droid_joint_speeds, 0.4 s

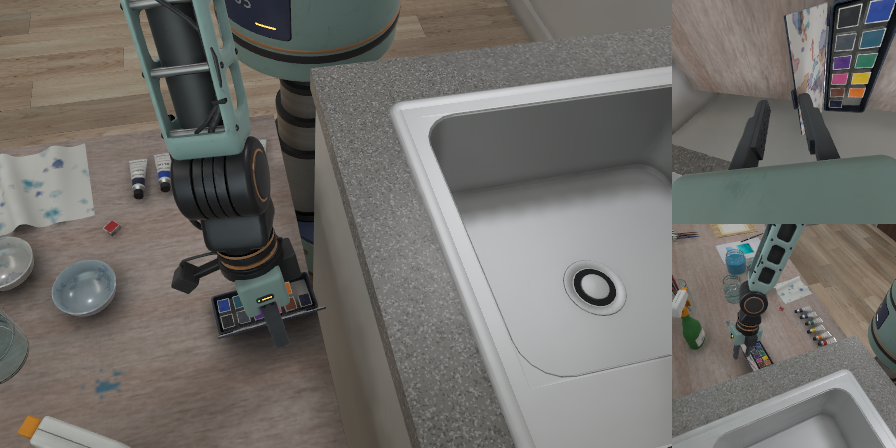R joints -15 65 18 93 -9 11 68, 560 336 72, 11 31 -95, -60 -74 -31, 32. Torso joints 248. Camera 764 517 707, -49 -27 -83, -54 84 4

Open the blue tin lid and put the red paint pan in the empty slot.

[-0.05, 0.01, -0.04, -0.09, 0.02, 0.15, 0.03, 0.60, 0.000]
